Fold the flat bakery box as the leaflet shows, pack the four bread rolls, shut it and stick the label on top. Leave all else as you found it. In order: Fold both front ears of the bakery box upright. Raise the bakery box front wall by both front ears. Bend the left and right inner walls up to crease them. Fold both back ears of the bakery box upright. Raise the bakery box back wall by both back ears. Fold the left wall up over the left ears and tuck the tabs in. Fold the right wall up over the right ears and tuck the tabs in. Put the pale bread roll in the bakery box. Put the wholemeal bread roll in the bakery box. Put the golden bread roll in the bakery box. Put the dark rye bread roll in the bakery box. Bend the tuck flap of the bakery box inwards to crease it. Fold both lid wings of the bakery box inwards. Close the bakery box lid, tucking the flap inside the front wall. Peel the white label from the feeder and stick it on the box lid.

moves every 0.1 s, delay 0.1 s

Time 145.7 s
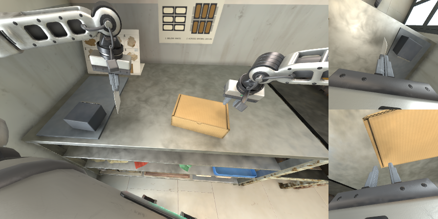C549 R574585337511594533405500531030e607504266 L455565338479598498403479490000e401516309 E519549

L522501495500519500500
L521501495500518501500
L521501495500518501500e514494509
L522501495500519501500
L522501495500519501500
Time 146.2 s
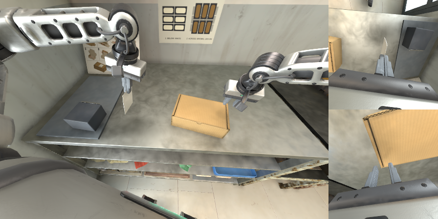C549 R574585337511594533405500531030e606504266 L468566335478597507407477528000e409514314 E519549

L522501495500518501500
L522501495501518501500
L522501495502519501500
L521502495503518502500
L520502495504518503500
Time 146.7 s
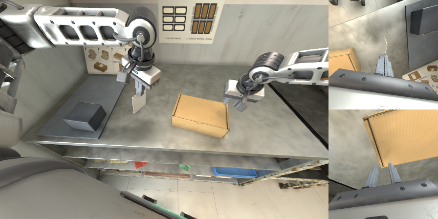C549 R574585337511594533405500531030e606504266 L480566333479596516423474558000e418512319 E519549

L520502495505518504500
L520502495505517504500
L520503495505517504500e521495506
L520503496505518504500e520495505
L521501496505518503500e520496504
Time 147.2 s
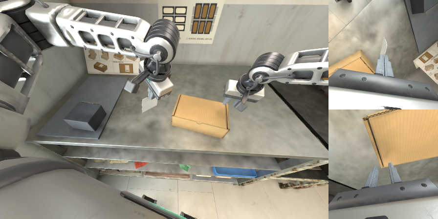C549 R574585337511594533405500531030e606504266 L491568330480593532449462577000e430511323 E519549

L521501495505517503500e521495503
L522502495505517503500
L524503497506518503500
L525503499508517502500
L526504500508517501500
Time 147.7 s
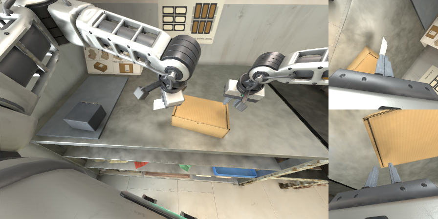C549 R574585337511594533405500531030e607504266 L503569328488587547479451585000e442508325 E519549

L528504500508517500500
L528504500508517500500
L528504500508517500500
L531504501509516500500
R497498502 L535505503510515499500
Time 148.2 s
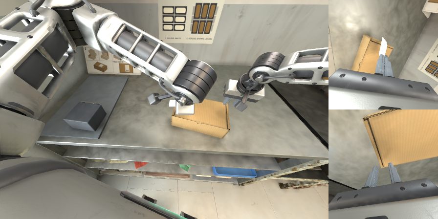C549 R574585337511594533405500531030e606504266 L517571328503580560503440580000e453509326 E519549

R484489511 L544506509512513498500
R470479520 L551507514514510497500
R463474524 L553508515514509497500
R465475523 L550507514513508497500
R478484514 L531504509508505497500
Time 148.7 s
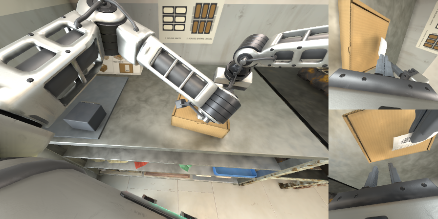C549 R561576346511594533405500531030e598502272 L544575334522562576518421559000e471513323 E519549

L511501503e508500497
R500499500500500500500
hold
R499502500 L499502500
R494509501 L499509499500499500500
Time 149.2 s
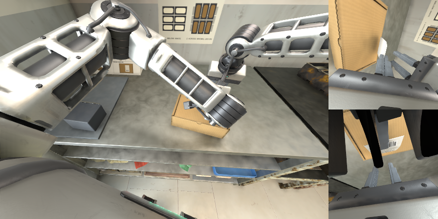C549 R558573348511594532405500531030e594501275 L550575335525558578518418555000e477514322 E519549

R490516502 L499516497
R492523501 L497522491
R496528499e495509506 L496525486
R499531496500499500500 L496526486
R499530496 L497524491
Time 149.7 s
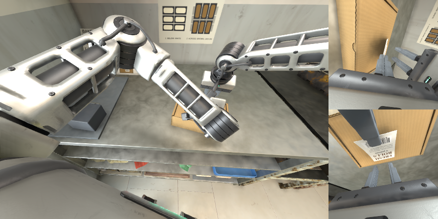C549 R554585348511594532405500531030e591505278 L548586331525557578518418555000e480520321 E519549

R499525497 L499517495
R499518498 L500509498
R500512499 L500504500
R500509499
L500500500
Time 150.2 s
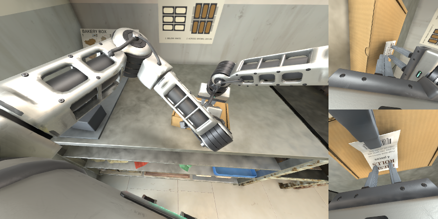C549 R554595347511594533405500530030e590511280 L548592329524557578518418555000e482525320 E519549

hold
hold
L500498501500500499510
L500495500
L496487488500500500500
R500503499 L490479474500500500517
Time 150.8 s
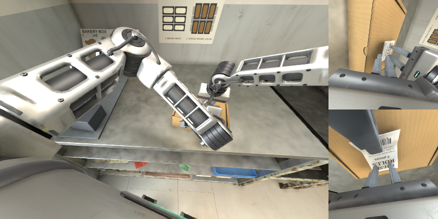C549 R554595347510594533405500530030e590511280 L548591329525557578517418555010e482525321 E519549

R499498494 L481474475
R497493487 L474475485500500500517
R495494482 L470474489e485476503
R493501479 L471476489e489468499
R495507485 L482485493e495477497
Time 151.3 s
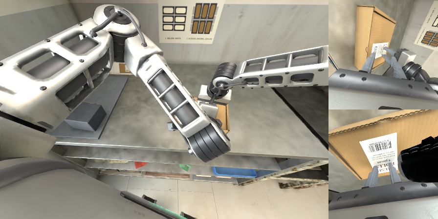C549 R552594341510594533405500530030e592508279 L535577318525557578517418555044e477516322 E519549

R498508493
R498501492
R496493486
R494494481
R493501479
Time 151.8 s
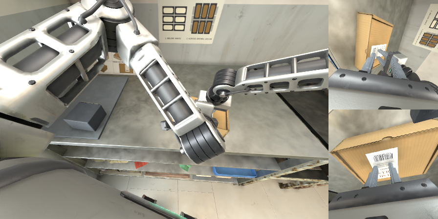C549 R550594334510594533405500530030e593507277 L532575317525557578517418555044e476510321 E519549

R495507485
R495509490e498499501
R496500493 L501498507
R500488494501497498510
R514476490502497498500
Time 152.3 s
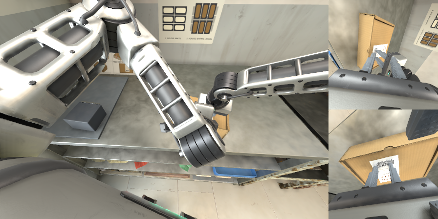C549 R549595329510595530406499533030e594505277 L532575315525558577518419555043e476510321 E519549

R529466486504497499510
R539463484
R539467487503497500500
R524480493
R508493498
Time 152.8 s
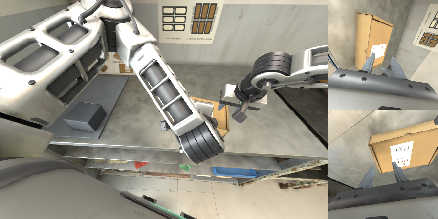C549 R565579323511594532405500531050e606497262 L532575317525557578517418554044e475510321 E519549

hold
hold
hold
hold
hold
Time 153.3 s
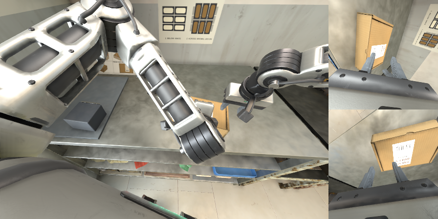C549 R566578323511594533405500530050e608497260 L532575317525557578517418555044e475510321 E519549

hold
hold
hold
hold
hold
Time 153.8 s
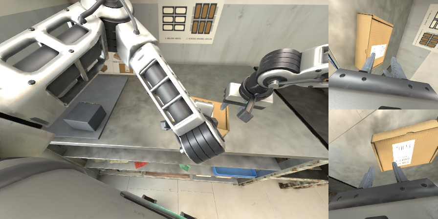C549 R566578323511594533405500530050e608497260 L532575317525557578517418555044e475510321 E519549

done
